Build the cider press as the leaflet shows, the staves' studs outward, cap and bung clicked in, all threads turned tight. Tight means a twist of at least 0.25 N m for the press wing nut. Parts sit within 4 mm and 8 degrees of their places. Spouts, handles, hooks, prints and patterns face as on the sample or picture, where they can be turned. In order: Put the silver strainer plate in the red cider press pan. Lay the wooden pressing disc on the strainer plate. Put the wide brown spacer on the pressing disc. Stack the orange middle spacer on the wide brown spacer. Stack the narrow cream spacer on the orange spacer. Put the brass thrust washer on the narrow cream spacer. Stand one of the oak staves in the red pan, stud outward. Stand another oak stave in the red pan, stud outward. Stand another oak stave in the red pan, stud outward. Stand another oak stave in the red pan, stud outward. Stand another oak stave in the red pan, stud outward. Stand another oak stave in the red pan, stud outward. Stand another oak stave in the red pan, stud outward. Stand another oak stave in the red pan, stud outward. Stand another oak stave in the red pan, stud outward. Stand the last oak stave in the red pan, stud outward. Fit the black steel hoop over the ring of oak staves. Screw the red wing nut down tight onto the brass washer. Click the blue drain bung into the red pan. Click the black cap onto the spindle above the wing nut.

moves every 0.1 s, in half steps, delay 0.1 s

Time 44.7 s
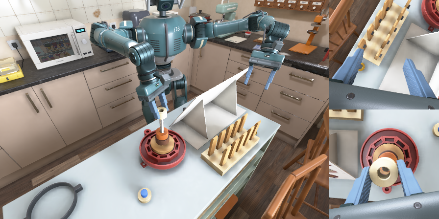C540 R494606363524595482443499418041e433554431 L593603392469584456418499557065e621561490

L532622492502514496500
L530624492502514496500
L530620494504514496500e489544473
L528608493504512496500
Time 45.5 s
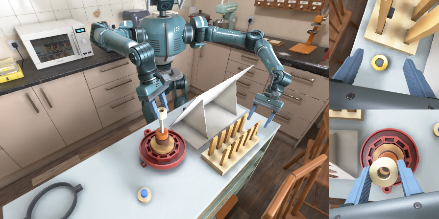C540 R494606363524595482443499418041e433554431 L604647390465587465429499570065e618579480

L502502500
hold
hold
R500506500 L500516500500500500482
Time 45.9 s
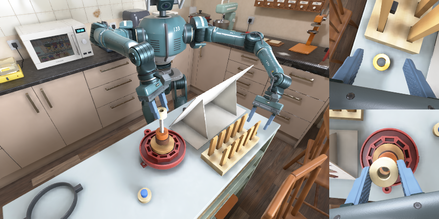C540 R494606363524595482443500418041e433554431 L605648390465587466429499571065e617579480

R500514500 L500536500
R500524500 L500546500
R500530498 L500544502
R500542500 L498538502
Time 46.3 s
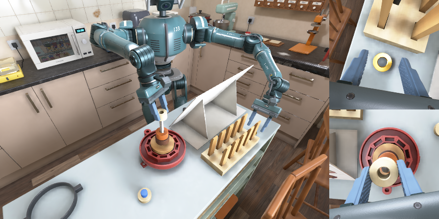C540 R494609363524595483443500418041e433555430 L605654390465587466429499571047e617582479

R500556502 L498528500500498500460
R500560500 L500516500500498500460
R500556500 L500504500500500500461
R500542500
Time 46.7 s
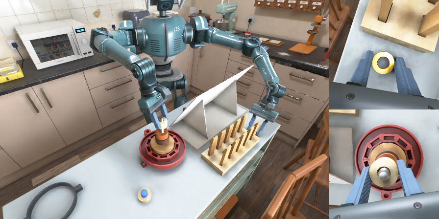C540 R494621363524595483443500418041e432561429 L604660390465587465429499570035e616585478

R500526500e500506500
R500512500e502500500
Re500498502
hold
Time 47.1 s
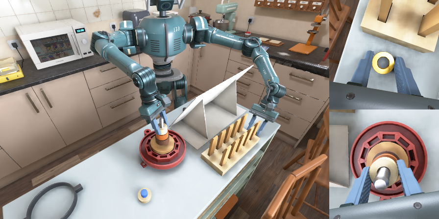C540 R494626363524595482443499418041e432562429 L604660390465587466429499570035e616585478

hold
R500502500500500500514 L502482500
L502458500
L500422498500498500500e511456513
